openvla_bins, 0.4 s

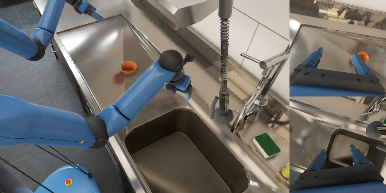R 132 -19 893, 23 39 89, 85 37 -38, 77. L -262 -448 1237, 59 23 78, 48 67 -56, 94. Camera 1155, 0 -65 -76

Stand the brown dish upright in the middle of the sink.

80 88 173 116 92 49 190 128 128 128 128 128 128 255
